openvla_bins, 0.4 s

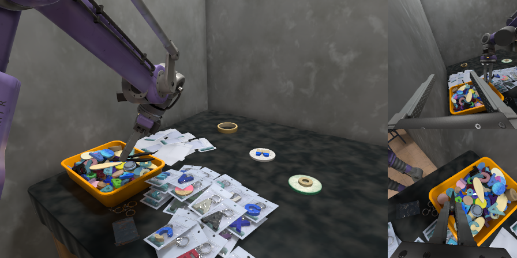R -192 73 706, -52 81 26, -12 -37 92, 13. L -459 -87 595, 70 -22 68, 70 43 -57, 80. Camera 451, -4 -92 -38

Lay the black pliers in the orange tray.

119 124 147 125 75 106 28 128 128 128 128 128 128 255
